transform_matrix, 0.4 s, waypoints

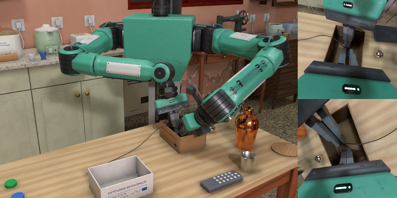R 580 168 828, 22 30 -93, 43 -88 -19, 0. L 609 197 843, -53 -48 -70, -67 74 0, 11. Camera 1542 287 1308, -91 -21 -35, -22 97 0
right matrix: 0.877 0.427 0.223 0.580 0.353 -0.885 0.304 0.168 0.327 -0.188 -0.926 0.828; gripper: 0.000
left matrix: -0.521 -0.667 -0.532 0.609 -0.463 0.745 -0.481 0.197 0.717 -0.004 -0.697 0.843; gripper: 0.011

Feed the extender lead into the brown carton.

right matrix: 0.964 -0.207 0.169 0.584 -0.241 -0.947 0.213 0.162 0.116 -0.246 -0.962 0.831
left matrix: -0.523 -0.661 -0.538 0.609 -0.459 0.751 -0.476 0.197 0.719 -0.002 -0.696 0.843; gripper: 0.007
